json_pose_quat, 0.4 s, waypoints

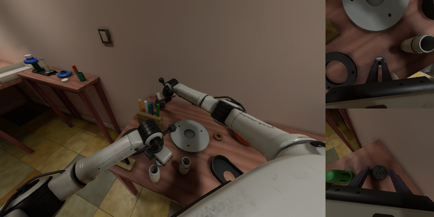R 730 -291 22, 51 3 -86, 5 -100 0, 77. L 352 -116 22, 5 -13 -99, -94 -35 0, 12. Base. Head -25 42. Camera 146 -35 552, 67 -31 -67, -42 -91 0
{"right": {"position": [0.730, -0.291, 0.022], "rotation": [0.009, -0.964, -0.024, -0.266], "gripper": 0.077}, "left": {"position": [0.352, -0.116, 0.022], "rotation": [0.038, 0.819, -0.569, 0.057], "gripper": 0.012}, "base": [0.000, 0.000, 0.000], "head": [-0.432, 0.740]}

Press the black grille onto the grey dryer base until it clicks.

{"right": {"gripper": 0.039}, "left": {"rotation": [0.038, 0.820, -0.569, 0.056], "gripper": 0.008}}
